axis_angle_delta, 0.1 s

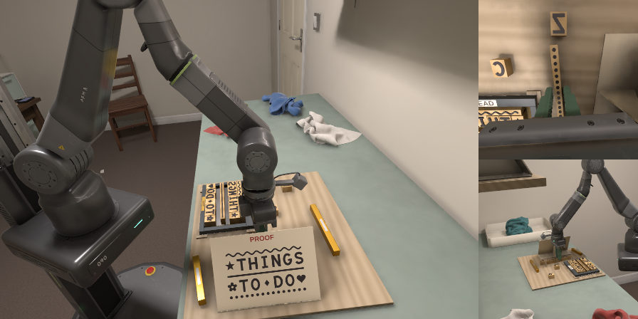R 522 106 39, 0 -1 -100, 53 -85 1, 18. Base. Camera 681 -294 519, -38 76 -53, 92 39 -9

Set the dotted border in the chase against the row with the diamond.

position: 0.0 0.0 1.7; gripper: 2.2
base: 0.0 0.0 0.0
